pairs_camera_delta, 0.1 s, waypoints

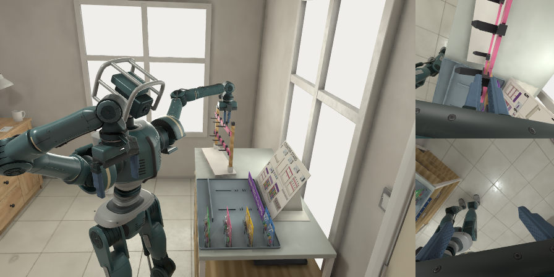R -240 120 795, -3 92 38, -52 31 -79, 110. L 114 -107 1794, -3 92 38, 98 -5 21, 12. Base. Camera 933, 3 -92 -38

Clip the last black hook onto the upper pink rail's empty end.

R: position x=+1 y=+0 z=+0 rotation rx=+0.4 ry=+0.0 rz=+0.2 | L: position x=+7 y=+10 z=+6 rotation rx=+0.4 ry=-0.4 rz=-0.3 grip=-12 | base forward=+0 left=+0 turn_left=+0.0
